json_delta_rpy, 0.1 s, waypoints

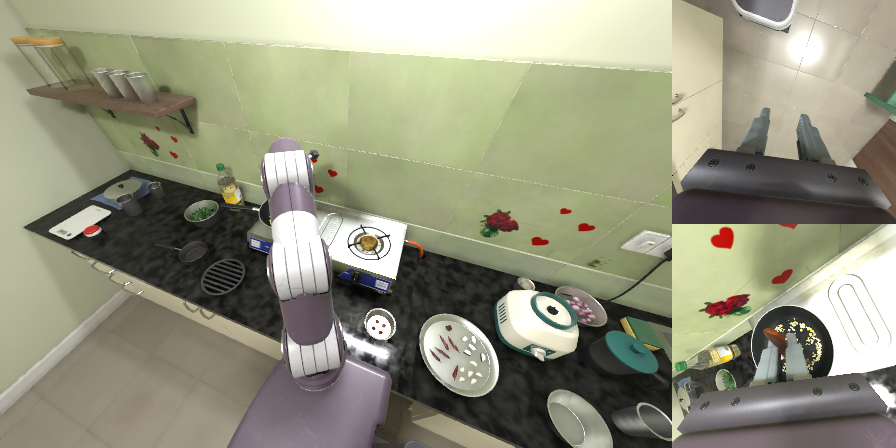R 365 -692 350, 21 -48 -85, -90 24 -36, 12. L 390 220 205, 7 1 -100, -11 99 0, 39. Base. Head -69 46. Camera -28 -77 867, 25 -65 -72, -93 -36 0

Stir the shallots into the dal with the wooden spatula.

{"right": {"position": {"x": 43.7, "y": 36.4, "z": 11.9}, "rotation": {"roll": -16.5, "pitch": 15.0, "yaw": 12.8}, "grip": 0.00}, "left": {"position": {"x": -0.9, "y": 0.0, "z": 0.3}, "rotation": {"roll": 0.0, "pitch": -0.5, "yaw": -0.2}}, "base": {"forward": 0.4, "left": 0.0, "turn_left": 0.0}, "head": {"pan": 0.2, "tilt": 0.0}}
